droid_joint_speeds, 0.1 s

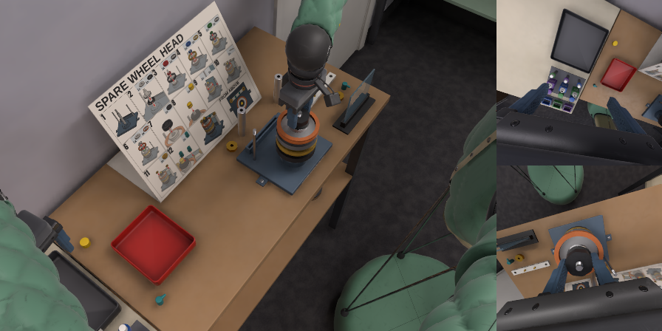R joints 94 31 -103 130 -95 79 -70, 525 7 1040, 0 1 -100, 18 98 1, 44. L joints -30 117 20 101 111 -73 19, 708 594 1186, 0 0 -100, 0 -100 0, 110. Torso joints 774. Camera 298 659 1903, 26 -47 -84, -88 -47 -1

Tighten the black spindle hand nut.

[-0.09, 0.01, 0.09, 0.00, -0.04, 0.10, 2.02, 0.69, 0.00, 0.00, 0.00, 0.00, 0.00, 0.00, 0.00, 0.00, -0.003]
